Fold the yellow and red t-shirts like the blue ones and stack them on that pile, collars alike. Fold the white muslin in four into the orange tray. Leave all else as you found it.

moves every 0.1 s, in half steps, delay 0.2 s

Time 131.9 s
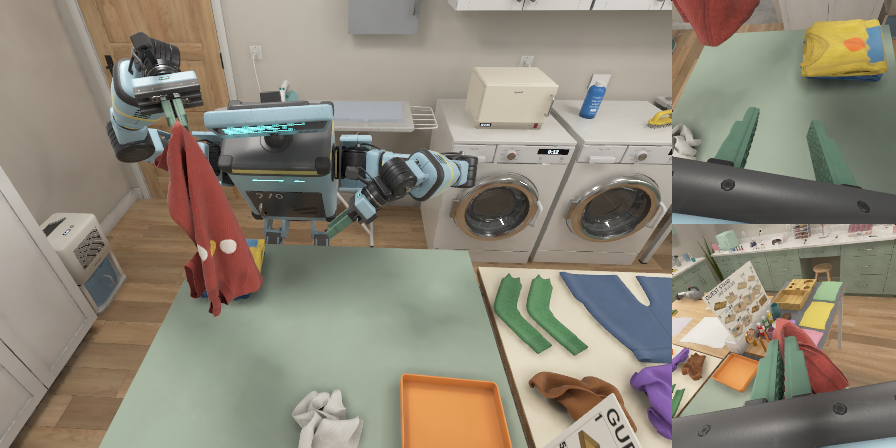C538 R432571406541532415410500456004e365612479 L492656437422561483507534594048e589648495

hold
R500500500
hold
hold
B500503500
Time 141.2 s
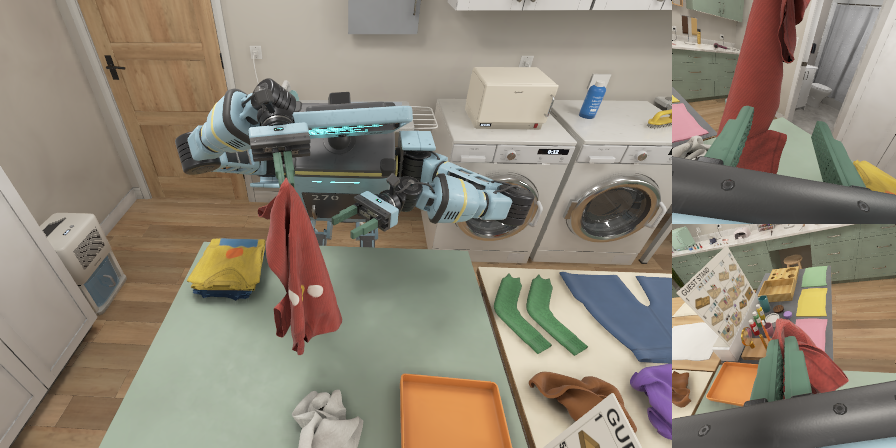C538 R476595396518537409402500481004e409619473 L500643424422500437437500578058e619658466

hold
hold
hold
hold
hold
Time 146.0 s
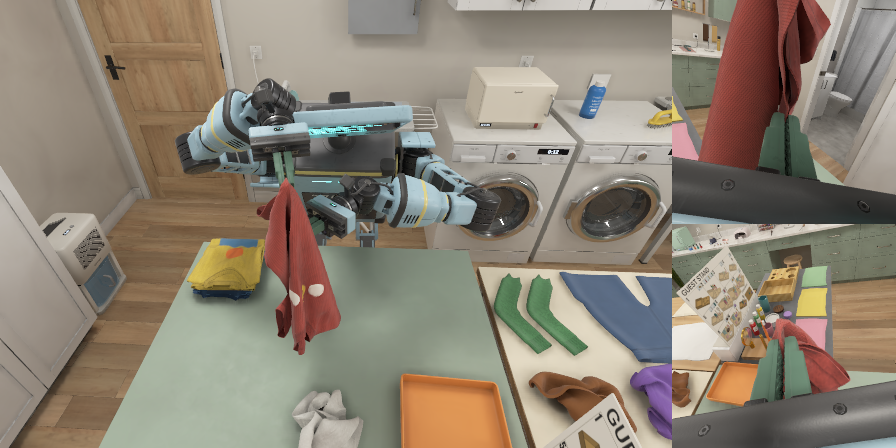C538 R476595396518537409402500481004e409619473 L475632402430500429429500570002e588650450

L550476511
L562472515e559478525
L561474516
L559474515
L559470512
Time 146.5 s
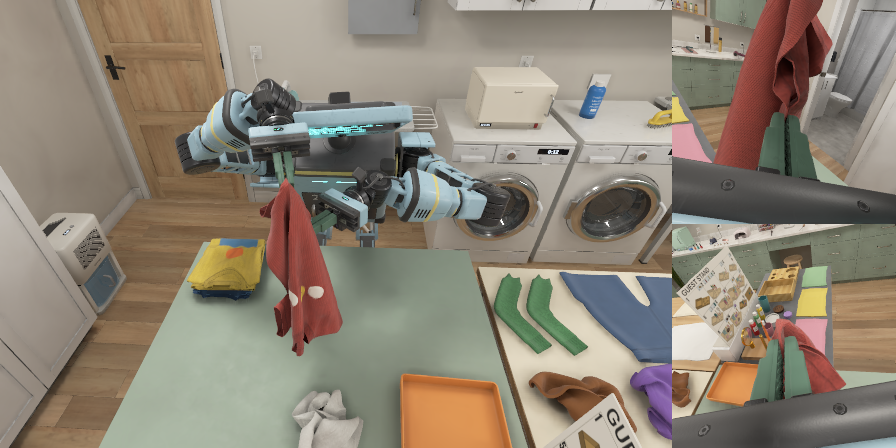C538 R476595396518537409402500480004e409619473 L483628404430500429429500570002e596647453

L557464508504502498500
L549458505506504495500
L546454503507506491500
L546454503507508491500e535452543
L548454504508508493500e533456543
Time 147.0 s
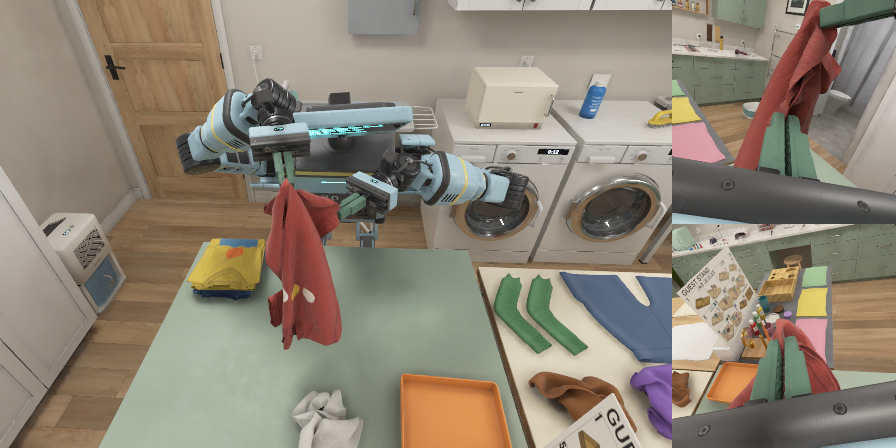C538 R476595396518537409402500480004e409619473 L498619407429503430430500571002e609641462

L545456504508506493500e524468534
L529472502
hold
hold
hold
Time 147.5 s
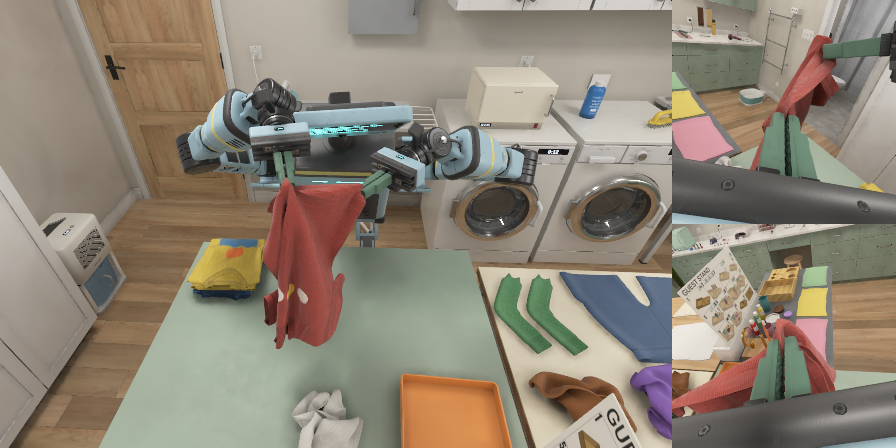C538 R476595396518537409402500480004e409619473 L509608408425512435434500575002e616632471

hold
hold
hold
hold
hold
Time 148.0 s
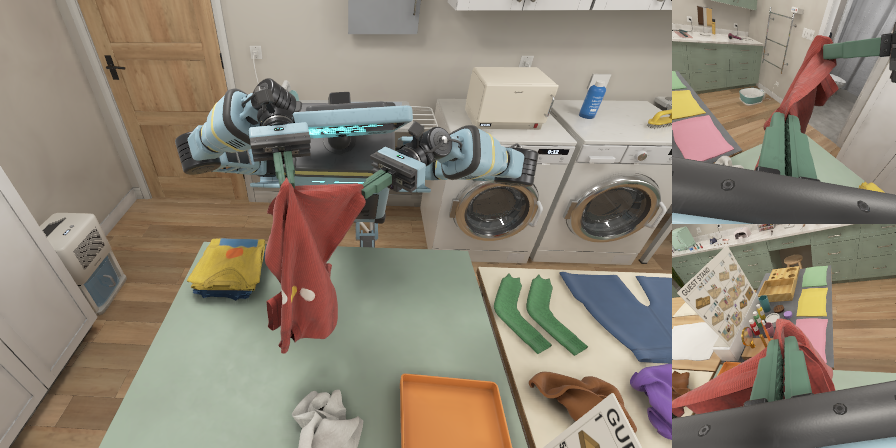C538 R476595396518537409402500480004e409619473 L509608408425512434434500575002e616632471

hold
hold
hold
hold
hold
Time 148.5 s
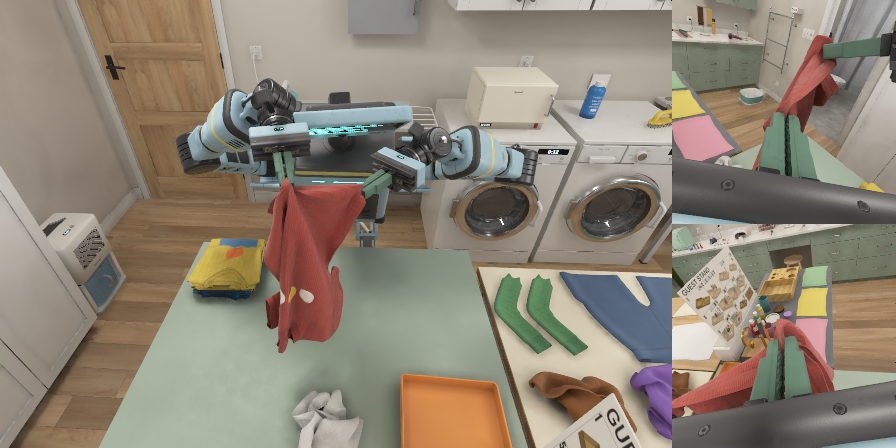C538 R476595396518537409402500480004e409619473 L509608408425512434434500575002e616632471

hold
hold
hold
hold
hold
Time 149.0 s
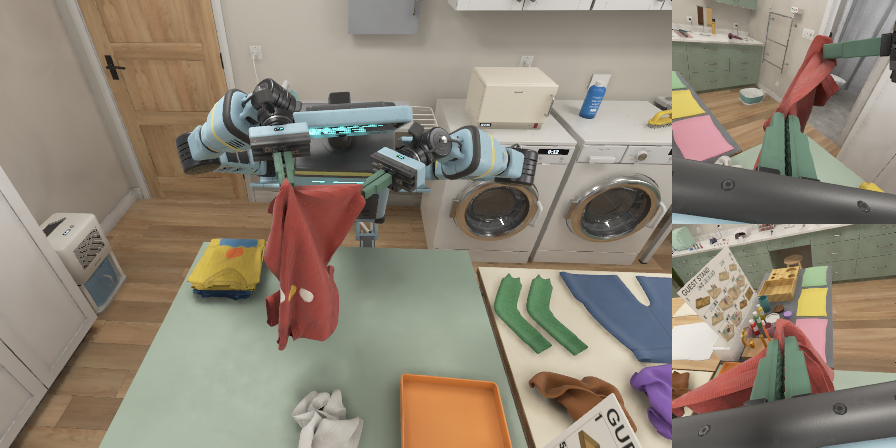C538 R476595396518537409402500480004e409619473 L509608408425512434434500575002e616632471

hold
hold
hold
hold
hold
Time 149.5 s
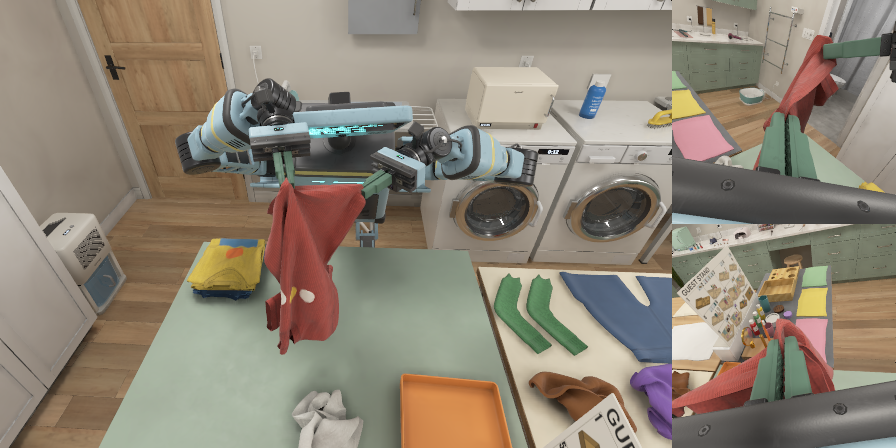C538 R476595396518537409402500480004e409619473 L509608408425512434434500575002e616632471

hold
hold
hold
hold
hold
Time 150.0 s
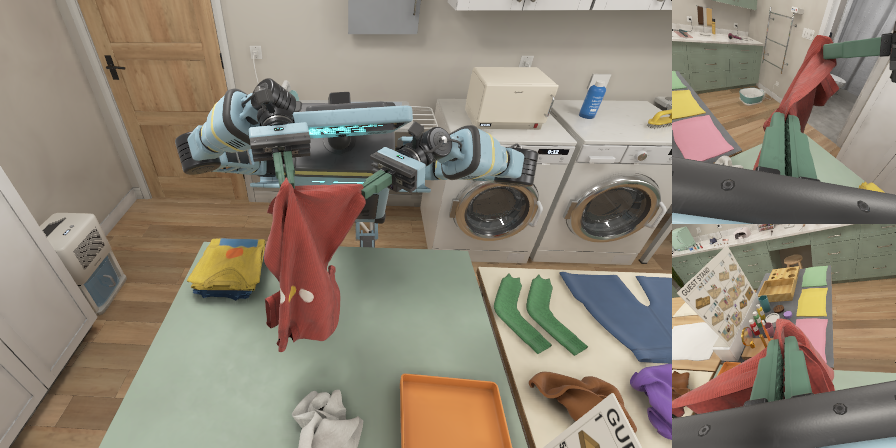C538 R476595396518537409402500480004e409619473 L509608408425512434434500575002e616632471

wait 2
R509502502498496499500 L502468497505496496500
R518504503496492499500 L505436491510492490500
R522506504496488499500 L502420491511490489500e453458486
R522506504496488499500 L501424493511488489500e444470477
R525506504496488499500 L503426490511488489500e441464482
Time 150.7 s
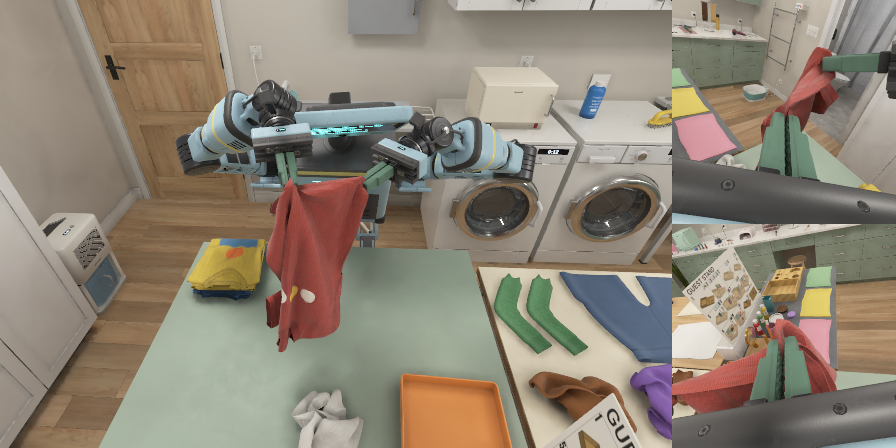C538 R478596396521536409403500478004e408620472 L510601407428517433432500573002e613627471

R525506504494488498500 L503422490510488490500e434458487
R524504506494488498500 L502422491510488490500e426458488
R520506503496488499500 L502428491510490490500e425460493
R513504503 L504454495505494494500e452474496
L504482498
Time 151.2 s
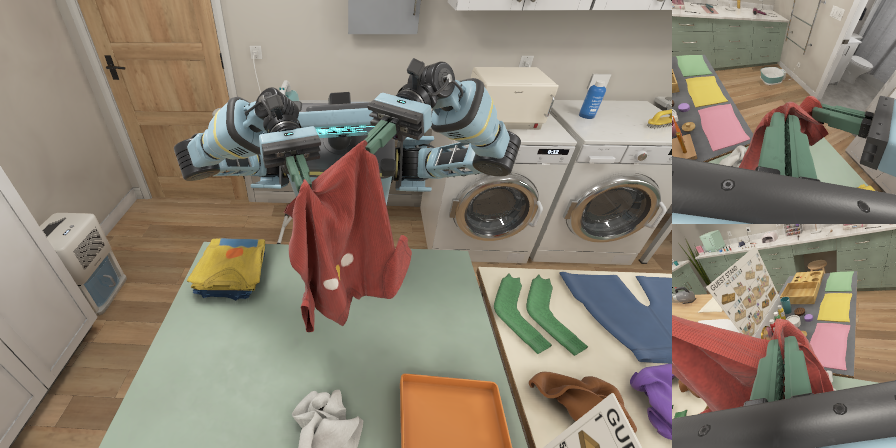C538 R484597397531531410406500467004e408623471 L510581405437532429425499567002e596617466

hold
L506498499499498502500
hold
R497504498502500501516
L503496500
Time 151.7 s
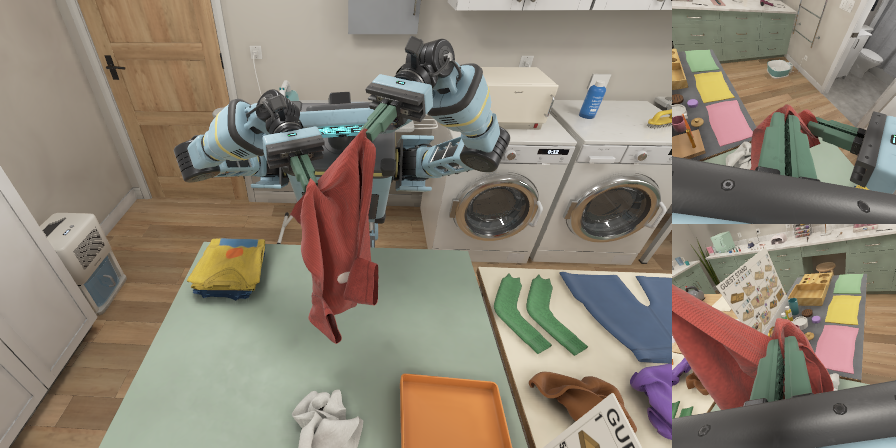C538 R486597398534530411407500464004e408624470 L510576404440536429424500565002e590614465

hold
hold
R499500502500500500520
hold
R500500500
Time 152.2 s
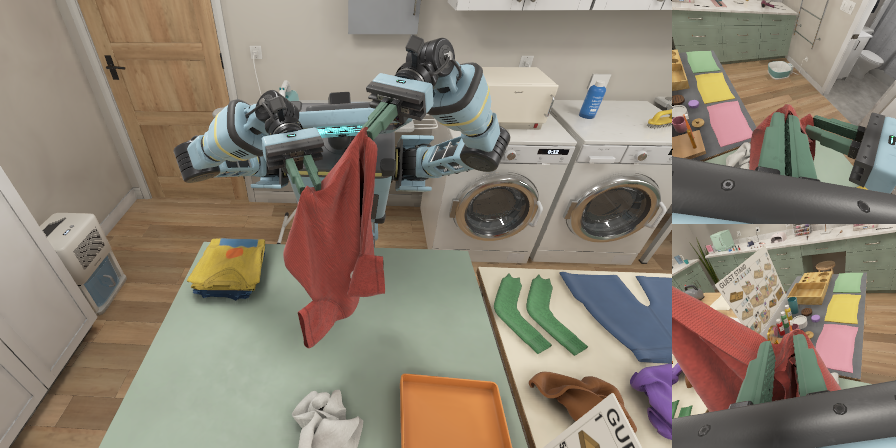C538 R486598397534531411407500464020e407624470 L510575405440535428424500565002e590614465

hold
R500500500500500500503
R488512516497496500500
R470526535494490498504
R456536547491486495500
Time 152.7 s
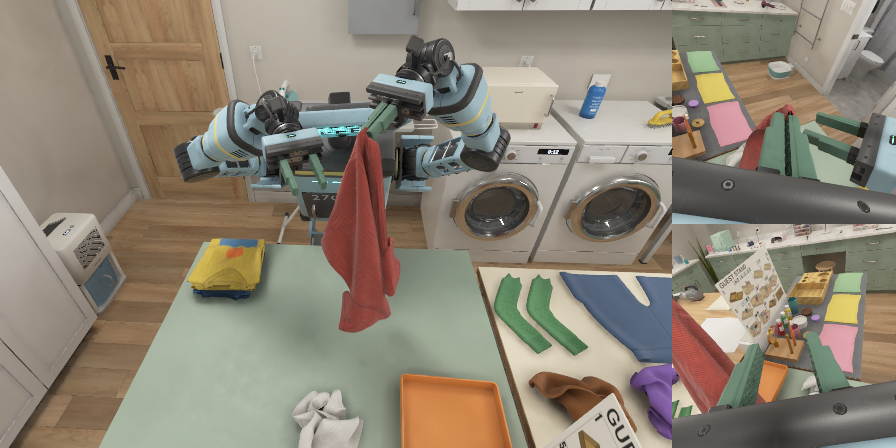C538 R486598397534531411407500464043e407624470 L510575404440535428424500564002e590614465

R455538551491484495503
R458538551491484495500
R461538551491484495500e427548542
R473550542492486497500e435548541
R492568534494486495500e451554530
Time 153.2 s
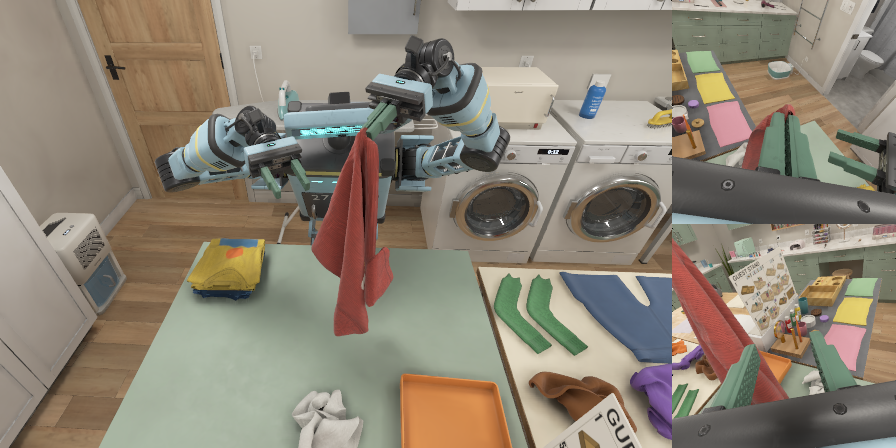C538 R476607409546523414412500453050e389636476 L510575404440535428424500565002e590614465

R505580526494486495500
R508582526494486495500
R508580526492486494500
R506582528492486494500
R506582528494486495500e473556532
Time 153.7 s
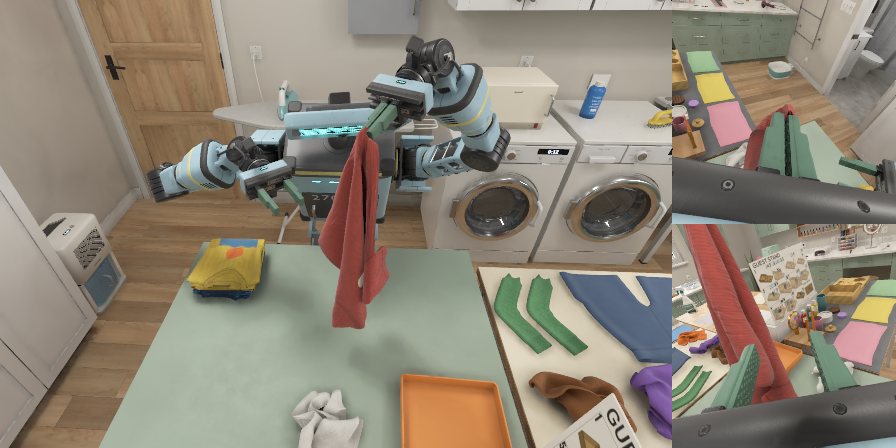C538 R473625418557515419418500442050e376651484 L510575404440535428424500564002e590614465

R506582528494488495500
R506582528494488495500
R506582528494486495500
R506582528492486494500
R506582525492486494500
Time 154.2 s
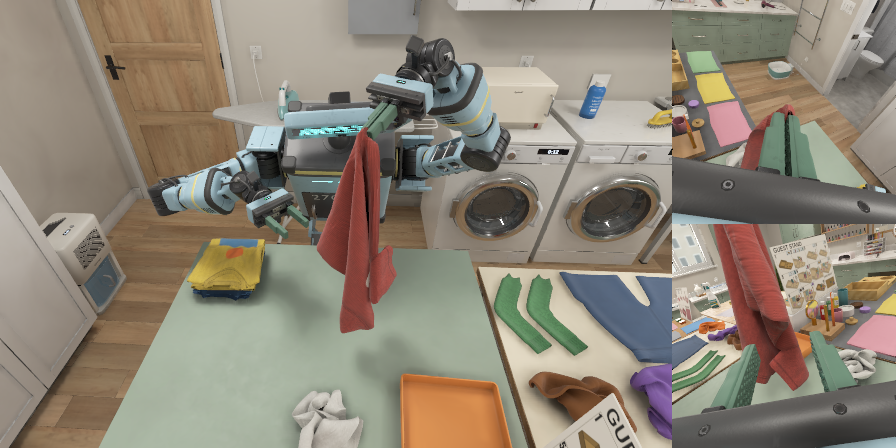C538 R474647426567506426426501433050e369667492 L510575404440535428424500564002e590614465

R504558518495490496500
hold
R502502501
hold
R500500500
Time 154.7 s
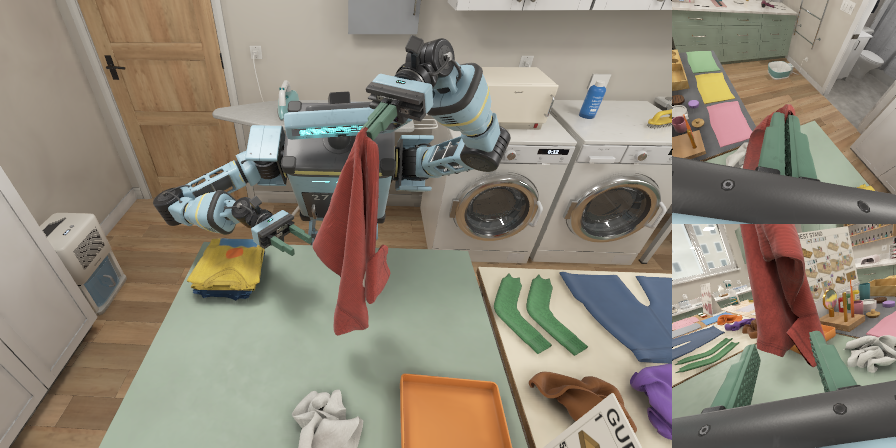C538 R475663431574500433433500426050e367681500 L510575404440535428424500564002e590614465

hold
hold
hold
hold
hold
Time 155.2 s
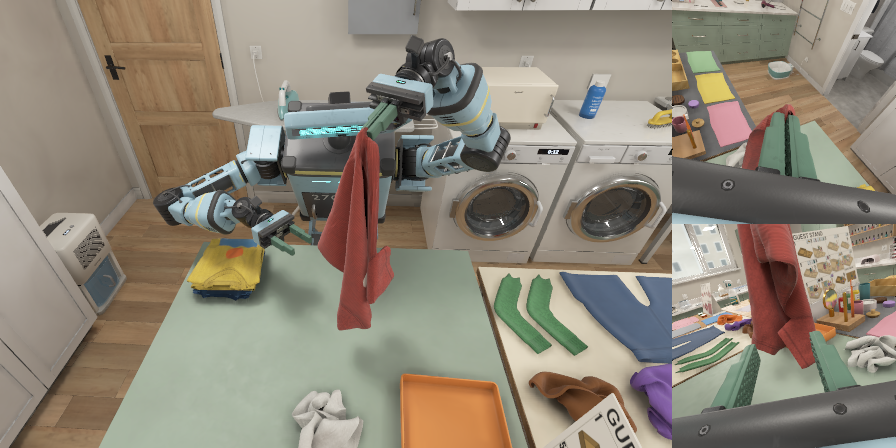C538 R476663431574500433433500426050e367681499 L510575404440535428424500564002e590614465

hold
hold
hold
hold
hold
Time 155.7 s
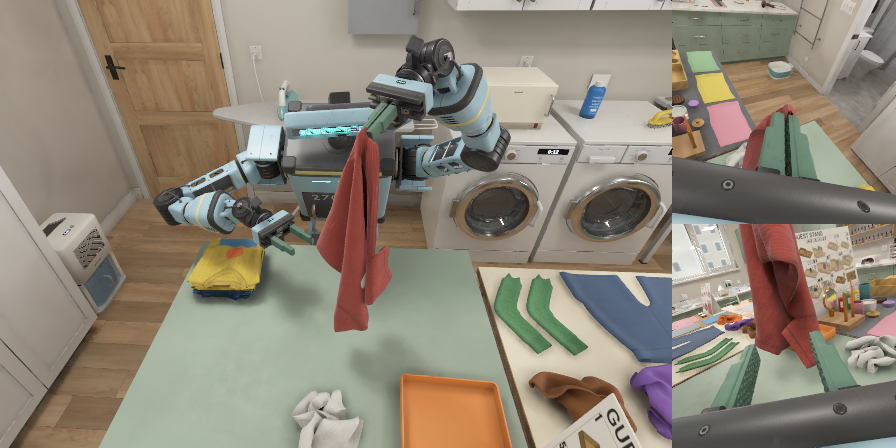C538 R476663431574500433433500426050e367680499 L510575404440535428424500564002e590614465

hold
hold
hold
hold
hold
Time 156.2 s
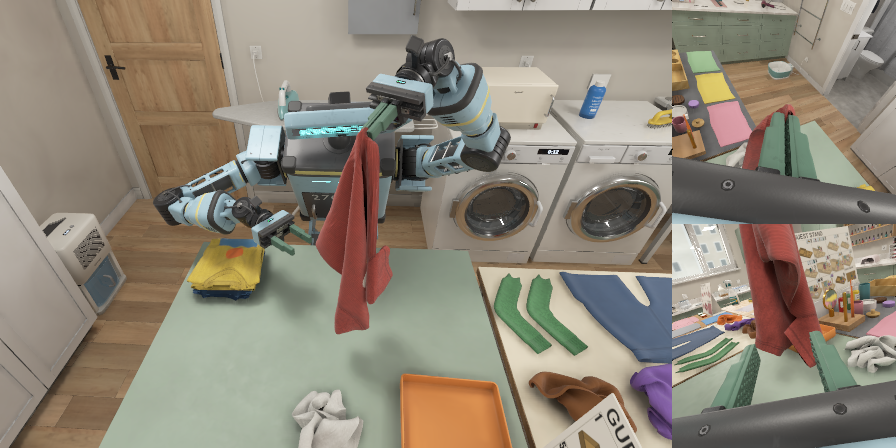C538 R476663431574500433433500426050e367680499 L510575404440535428424500564002e590614465

hold
hold
hold
hold
hold
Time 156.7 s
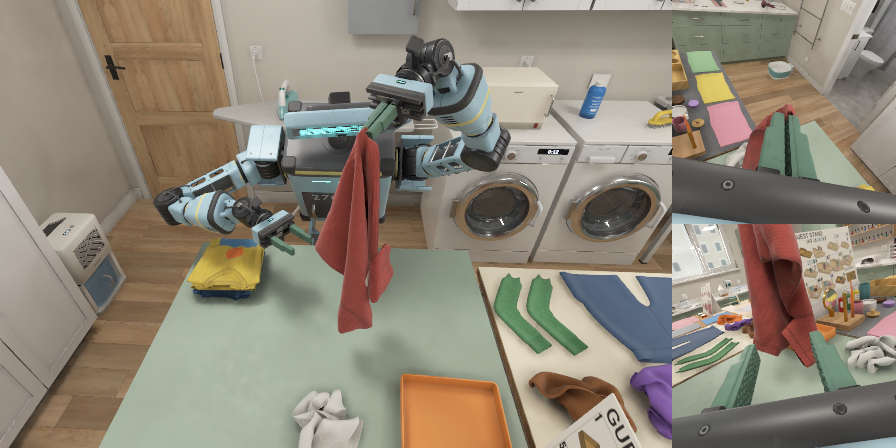C538 R476663431574500433433500426050e367680499 L510575404440535428424500564002e590614465

hold
hold
hold
hold
hold
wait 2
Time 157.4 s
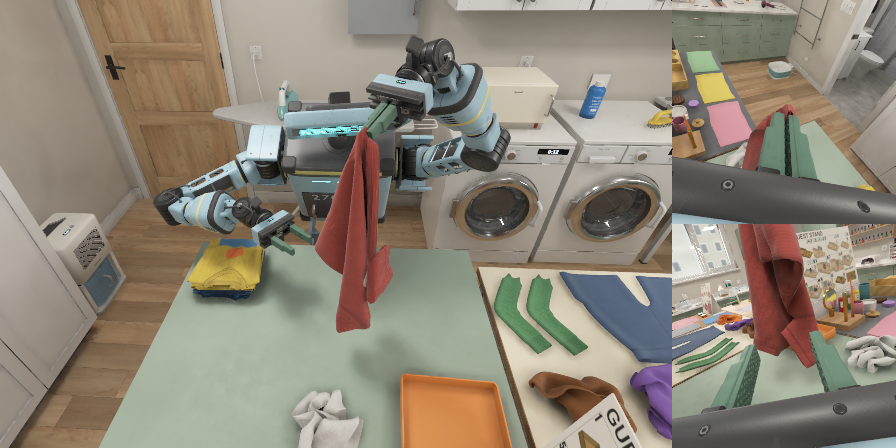C538 R476663431574500433433500426050e367680499 L510575404440535428424500564002e590614465

hold
hold
hold
hold
hold
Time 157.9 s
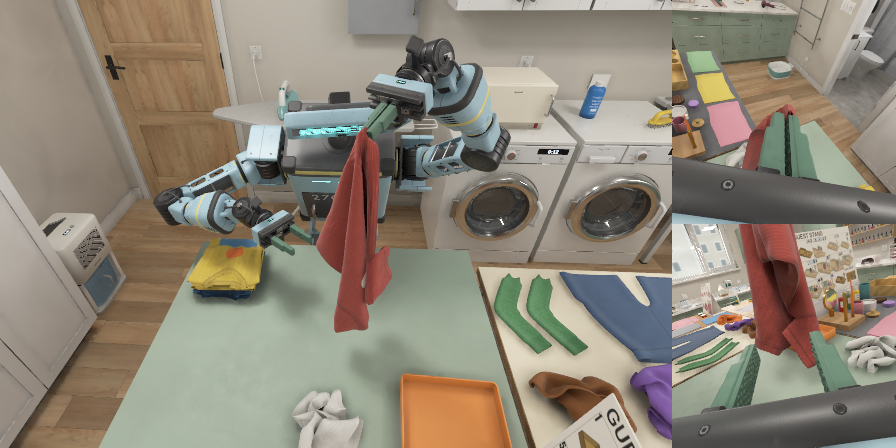C538 R476663431574500433433500426050e367680499 L510575404440535428424500564002e590614465

hold
R506498495493494489497
R511498489486488479495
R514500485484486475500
R515498487484486475497
R514498488482486474500
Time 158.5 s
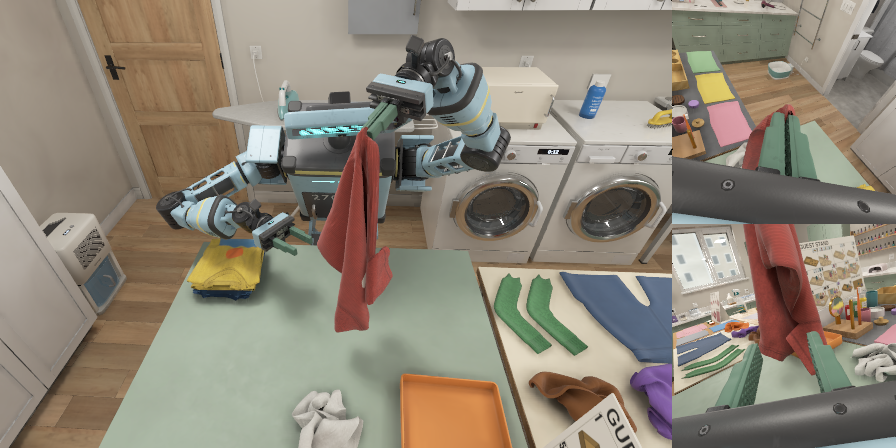C538 R477662430577491436436501423045e369686499 L510575405440535428424500564002e590614465

R513498487482486474497
R513498487484486475500
R515498487484486475500
R494500498500500500500 L495502496
hold
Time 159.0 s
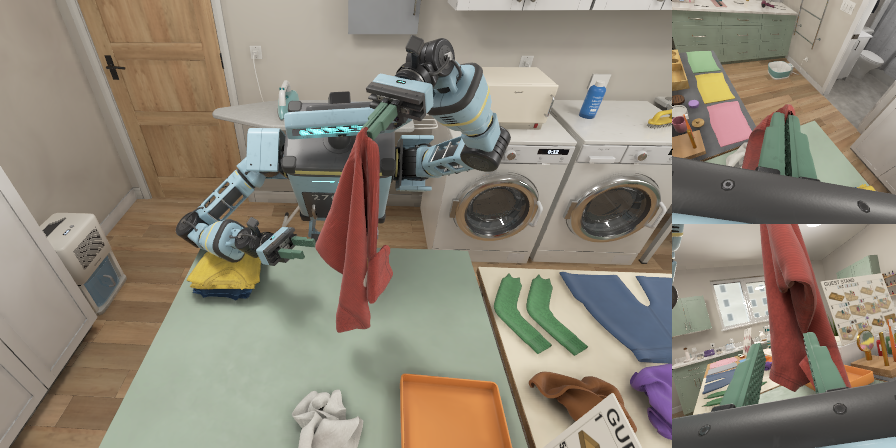C538 R480660426579465449446502416039e379705499 L510575405440535428424500565002e590614465

hold
R503500502500500500497
hold
hold
hold
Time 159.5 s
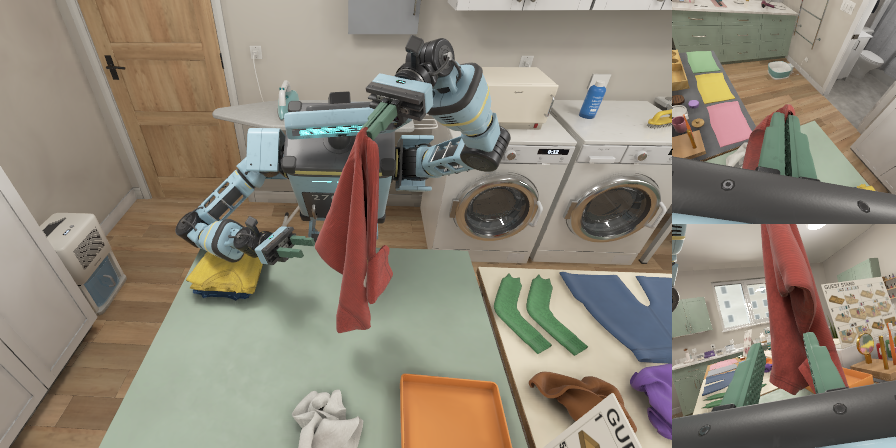C538 R480660426579465449446502416036e378704499 L510575405440535428424500564002e590614465

R500500500
hold
hold
hold
R500502500
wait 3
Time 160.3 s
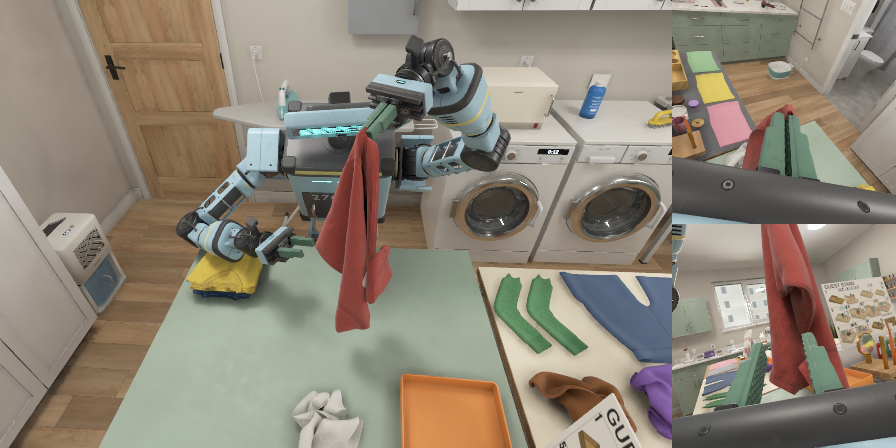C538 R480660426579465449446502416036e378705499 L510575404440535428424500564002e590614465

hold
R501500498500500503500
hold
R500502500
Re497496500
Re496492499
Re494488498
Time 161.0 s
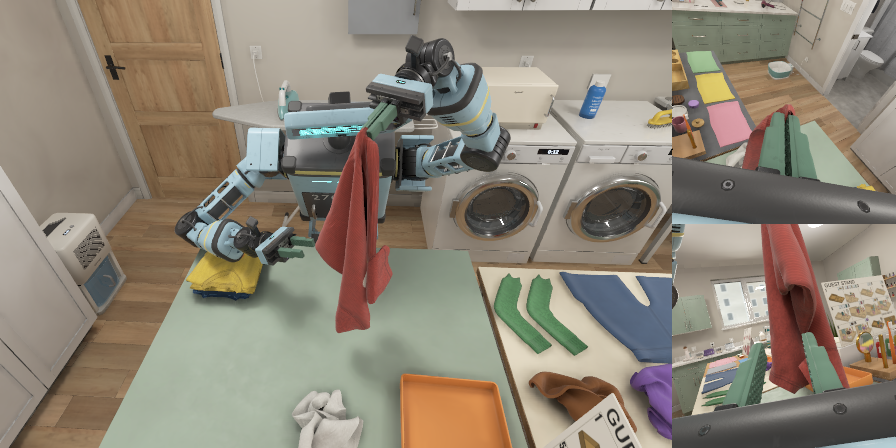C538 R480660426579466449446501416036e378704499 L510575404440535428424500564002e590614465

Re492484497
Re488476496
Re481460493
Re471440488
R501500498e463414482
Re454388477 Le500500500
Re451384475
Re451374472
